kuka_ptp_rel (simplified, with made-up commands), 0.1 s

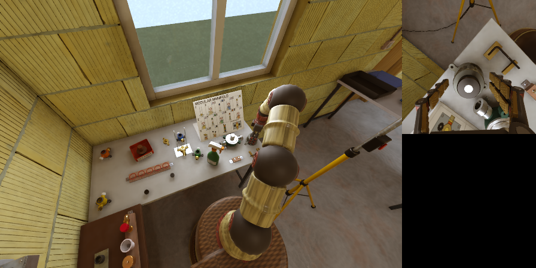R joints 43 41 24 77 0 39 -87, 514 -455 46, 0 0 -100, -69 73 0, 104. Torso joints 261. Base. Camera 47 157 946, 57 -23 -79, -38 -93 0

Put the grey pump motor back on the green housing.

PTP_REL {A1 0.02, A2 0.09, A3 -0.02, A4 -0.08, A5 0.00, A6 0.06, A7 0.23}
GRIP(64.3)
